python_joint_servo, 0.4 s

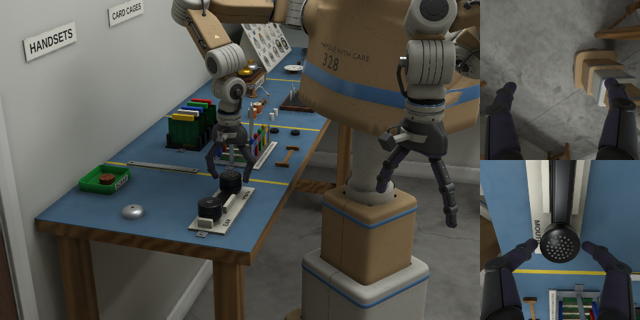R joints 101 23 -126 120 -57 -7 -125, 303 -205 58, 0 0 -100, 60 -80 0, 65, tips 0 -41 146, 0 40 146. L joints -31 134 27 103 -69 32 -138, 361 435 266, 0 0 -100, 0 -100 0, 126, tips 0 75 146, 0 -74 147. Torso joints 627. Base. Camera 1124 1047 754, -52 -76 -40, -82 57 -2
right.servo_j([1.758, 0.396, -2.205, 2.089, -1.000, -0.117, -2.186])
right.gripper.move(0.065)
right.move_thumb(0.000, -0.041, 0.146)
right.move_index(0.000, 0.040, 0.146)
left.servo_j([-0.541, 2.334, 0.479, 1.799, -1.200, 0.565, -2.416])
left.gripper.move(0.126)
left.move_thumb(0.000, 0.075, 0.146)
left.move_index(0.000, -0.074, 0.147)
torso.move(0.627)
base.move(0.000, 0.000, 0.000)

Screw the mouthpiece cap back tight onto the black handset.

right.servo_j([1.780, 0.380, -2.238, 2.089, -0.965, -0.105, -2.760])
right.gripper.move(0.039)
right.move_thumb(0.000, -0.031, 0.146)
right.move_index(0.000, 0.030, 0.147)
